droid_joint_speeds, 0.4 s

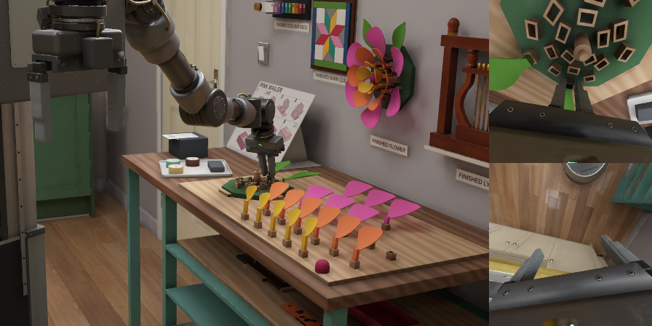R joints 124 36 -118 108 -75 24 159, 505 -278 1261, 0 0 -100, 0 100 0, 110. L joints -2 40 98 47 3 -70 -7, 19 894 896, -1 29 -96, -100 -4 0, 17. Torso joints 927. Base. Camera 1203 -893 1432, -57 79 -23, 81 59 2

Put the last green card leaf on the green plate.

[0.00, 0.00, 0.00, 0.01, 0.00, 0.00, 0.01, 0.00, -0.03, 0.06, 0.02, 0.00, 0.00, -0.15, -0.01, 0.84, 0.000, 0.000, 0.000, 0.000]
